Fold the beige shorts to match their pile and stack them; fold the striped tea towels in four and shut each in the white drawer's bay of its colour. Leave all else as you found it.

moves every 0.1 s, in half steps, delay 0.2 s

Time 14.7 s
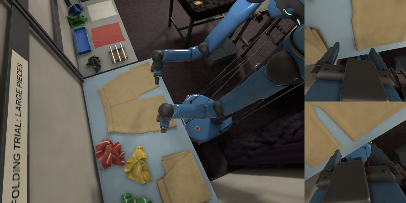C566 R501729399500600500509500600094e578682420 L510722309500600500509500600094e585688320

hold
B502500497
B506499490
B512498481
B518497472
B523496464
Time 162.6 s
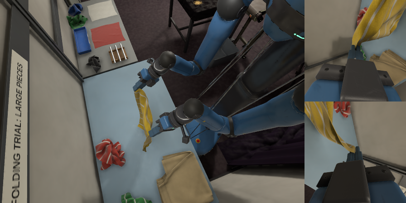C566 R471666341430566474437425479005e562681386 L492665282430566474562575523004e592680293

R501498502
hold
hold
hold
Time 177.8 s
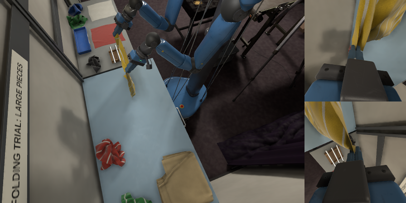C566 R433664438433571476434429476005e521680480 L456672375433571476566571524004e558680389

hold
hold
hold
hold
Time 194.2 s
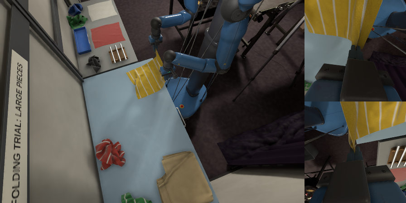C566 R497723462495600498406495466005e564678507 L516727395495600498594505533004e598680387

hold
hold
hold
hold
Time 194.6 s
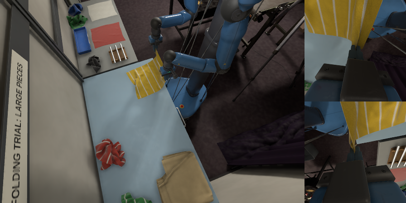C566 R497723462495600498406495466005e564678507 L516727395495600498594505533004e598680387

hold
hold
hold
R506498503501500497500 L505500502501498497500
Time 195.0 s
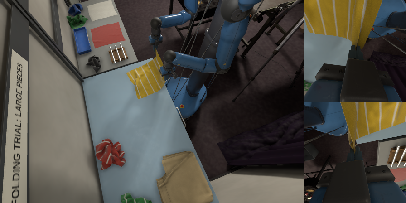C566 R497723462495600498406495466005e564678507 L516727395495600498594505533004e598680387

R515498506 L511498503
R522498506502500495500 L516498505502500495500
R527498508502500492500 L522498506502500495500
R530496509502500492500 L523500506502500495500
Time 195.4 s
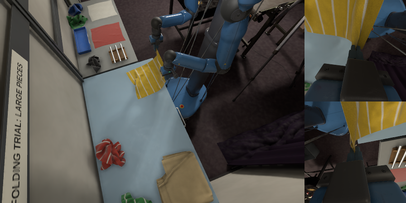C566 R499723463497600499406497466005e565677508 L518727396497600499594503534004e598680387

R530496509502500492500 L523500506503500494500
R529498507502500492500 L522498506502500492500
R527498508503500494500 L519498506502500492500
R522498506502500495500 L516500505
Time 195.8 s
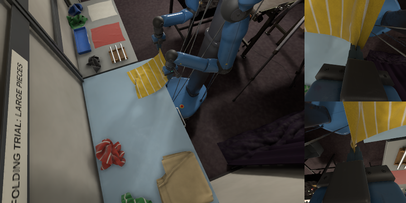C566 R505722464503600501406503466005e567676510 L523726397501600501594499534004e600680387

R515498506 L514500504501498497500
R508498502501502497500
hold
R500500500
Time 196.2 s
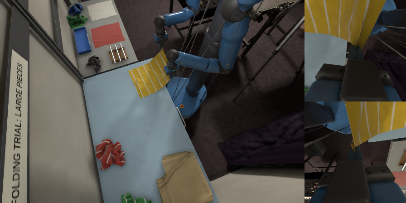C566 R510721466506600502406507466005e569675512 L526726398505600502594495535004e602679386

hold
hold
hold
hold
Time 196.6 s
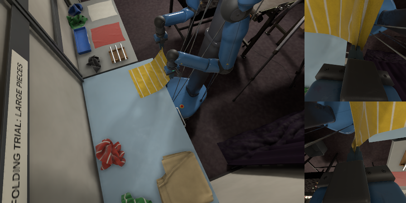C566 R510721466507600502406507466005e569675512 L526726398505600502594495535004e602679386

hold
hold
hold
hold
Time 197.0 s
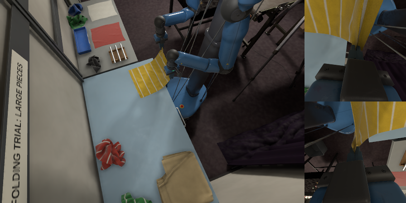C566 R510721466507600502406507466005e569675512 L526726398505600502594495535004e602679386

hold
hold
hold
hold
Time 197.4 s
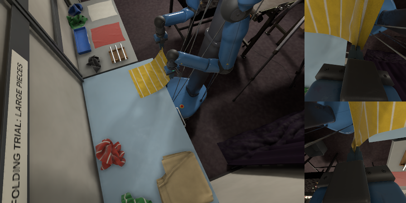C566 R510721466507600502406507466005e569675512 L526726398505600502594495535004e602679386

hold
hold
hold
hold
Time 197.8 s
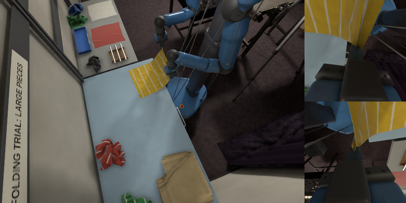C566 R510721466507600502406507466005e569675512 L526726398505600502594495535004e602679386

hold
hold
hold
hold
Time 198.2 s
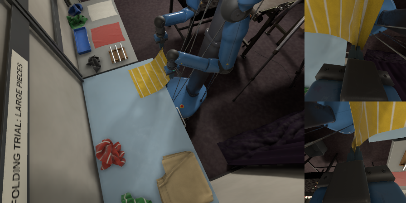C566 R510721466507600502406507466005e569675512 L526726398505600502594495535004e602679386

hold
hold
hold
hold
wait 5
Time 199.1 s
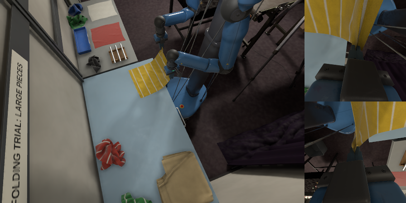C566 R510721466507600502406507466005e569675512 L526726398505600502594495535004e602679386

hold
hold
hold
hold
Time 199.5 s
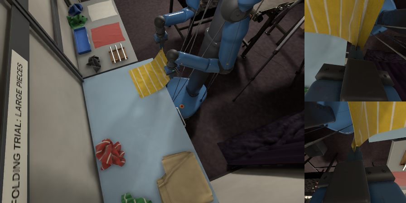C566 R510721466507600502406507466005e569675512 L526726398505600502594495535004e602679386

hold
hold
hold
hold
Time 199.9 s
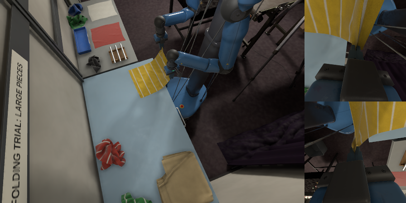C566 R510721466507600502406507466005e569675512 L526726398505600502594495535004e602679386

hold
hold
hold
hold
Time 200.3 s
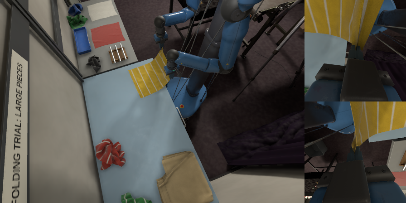C566 R510721466507600502406507466005e569675512 L526726398505600502594495535004e602679386

hold
hold
hold
hold
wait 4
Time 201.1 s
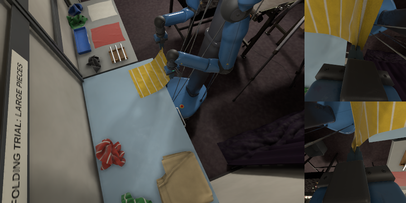C566 R510721466507600502406507466005e569675512 L526726398505600502594495535004e602679386

hold
hold
hold
hold
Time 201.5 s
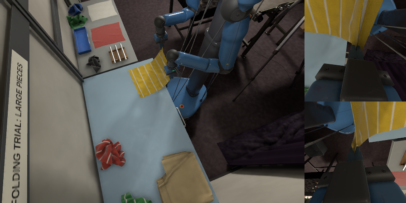C566 R510721466507600502406507466005e569675512 L526726398505600502594495535004e602679386

hold
hold
hold
hold
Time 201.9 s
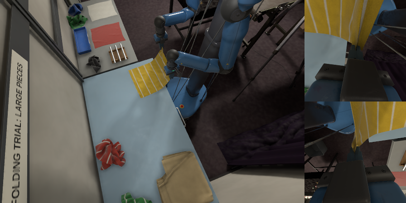C566 R510721466507600502406507466005e569675512 L526726398505600502594495535004e602679386

hold
hold
hold
hold
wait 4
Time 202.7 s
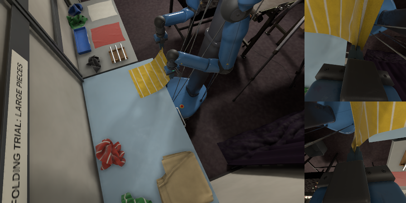C566 R510721466507600502406507466005e569675512 L526726398505600502594495535004e602679386

hold
hold
hold
hold
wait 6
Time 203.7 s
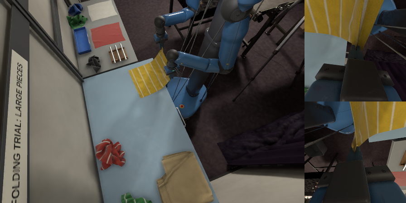C566 R510721466507600502406507466005e569675512 L526726398505600502594495535004e602679386

hold
hold
hold
hold
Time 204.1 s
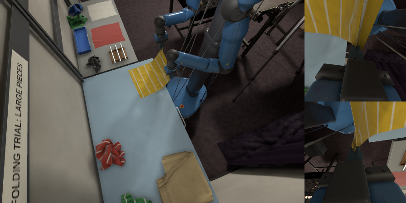C566 R510721466507600502406507466005e569675512 L526726398505600502594495535004e602679386

hold
hold
R495496498 L497500499
R489494497499498503500 L494500497
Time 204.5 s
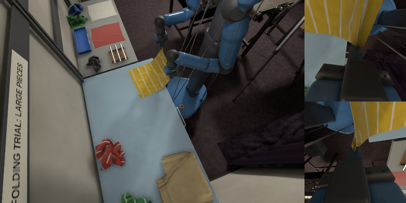C566 R510721466507600502406507466005e569675512 L526726398505600502594495535004e602679386

R482490492 L490500494
R474484489498498505500 L485500492
R463482486498498508500 L479502491499498503500
R457480484498498508500 L476502490497498504500
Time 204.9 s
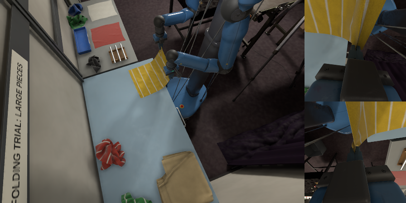C566 R507720465506600502406506466005e567676511 L525726398505600502594495535004e601680387

R454482482498498508500 L474504489497498504500
R447484478498498508500 L470504487
R445488478498498508500 L470506487499498503500
R446492479498498508500 L470506487
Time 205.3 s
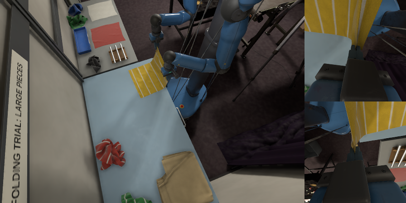C566 R498716461500600500407500464005e562679506 L520727395502600501593498536004e597680388

R446496479498498508500 L470506487499500503500
R446500479498498505500 L470508487
R445506478 L470510487500498500500
R442512477500498500500 L470510487501498497500
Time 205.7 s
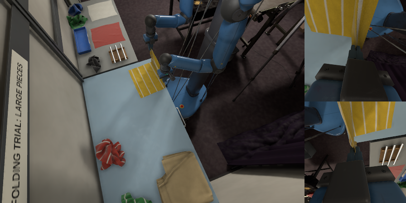C566 R486714456494600498407493463005e553681499 L513728392501600500593499537004e592681389

R445520478501498497500 L470512487
R445524478503498496500 L470514487500498496500
R447526478502500495500 L471516488502498495500
R448528480502500495500 L473516487502500495500
